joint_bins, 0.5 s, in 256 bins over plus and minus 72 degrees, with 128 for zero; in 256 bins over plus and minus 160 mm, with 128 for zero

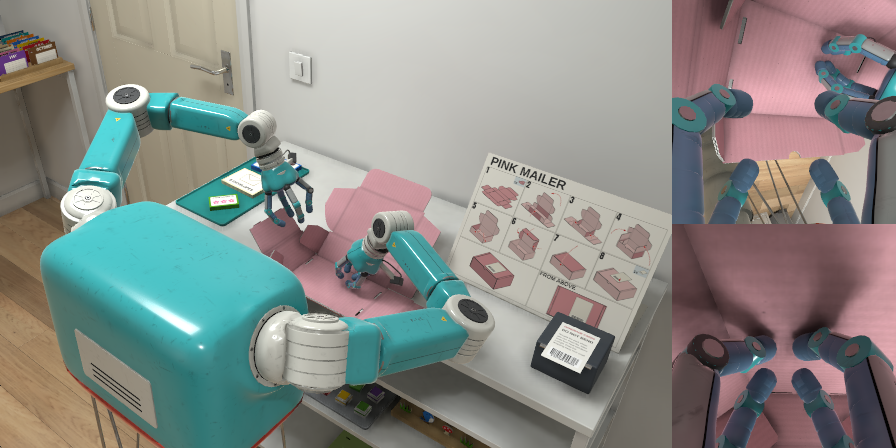R joints 65 35 -56 93 -96 71 106, 478 -27 20, 0 51 -86, -73 59 35, 19, tips 0 -16 123, 17 0 123, 0 17 123, -16 0 123. L joints 97 60 -79 110 -70 62 41, 440 101 157, 6 -42 -91, 89 -39 24, 54, tips 0 34 124, 34 0 124, 0 -34 123, -34 0 123. Torso joints 385. Base. Camera -483 -709 968, 66 50 -56, 61 -79 1

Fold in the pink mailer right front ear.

128 128 128 128 128 128 128 58 128 128 128 128 128 128 128 128 128 128 128 128 141 96 105 107 125 135 214 107 128 128 128 128 128 128 128 129 128 128 128 128 127 128 128 128
